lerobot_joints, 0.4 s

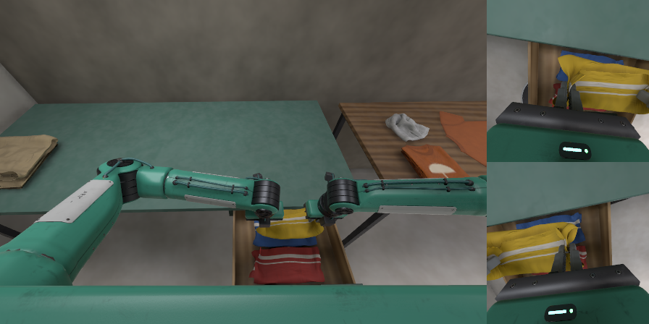R joints 75 59 -112 128 52 -65 80, 411 -243 863, 15 5 -99, 1 -100 -5, 9. L joints 61 12 -95 109 51 -87 98, 406 -69 863, 14 -6 -99, -2 -100 5, 5. Torso joints 716. Base. Head 0 50. Camera 129 -2 1504, 64 0 -77, 0 -100 0
{"right_j1.pos": 74.7, "right_j2.pos": 58.5, "right_j3.pos": -111.6, "right_j4.pos": 128.4, "right_j5.pos": 52.1, "right_j6.pos": -64.7, "right_j7.pos": 79.8, "right_grip.pos": 8, "left_j1.pos": 61.3, "left_j2.pos": 11.7, "left_j3.pos": -95.4, "left_j4.pos": 108.9, "left_j5.pos": 51.4, "left_j6.pos": -87.1, "left_j7.pos": 98.5, "left_grip.pos": 5, "t1.pos": 716.5, "forward.pos": 0.0, "left.pos": 0.0, "turn_left.pos": 0.0, "pan.pos": -0.1, "tilt.pos": 50.0}

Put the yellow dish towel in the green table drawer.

{"right_j1.pos": 71.2, "right_j2.pos": 58.1, "right_j3.pos": -114.0, "right_j4.pos": 124.0, "right_j5.pos": 47.4, "right_j6.pos": -59.8, "right_j7.pos": 79.7, "right_grip.pos": 4, "left_j1.pos": 59.0, "left_j2.pos": 9.8, "left_j3.pos": -98.7, "left_j4.pos": 103.9, "left_j5.pos": 47.8, "left_j6.pos": -83.2, "left_j7.pos": 98.1, "left_grip.pos": 2, "t1.pos": 717.2, "forward.pos": 0.0, "left.pos": 0.0, "turn_left.pos": 0.0, "pan.pos": -0.1, "tilt.pos": 50.1}
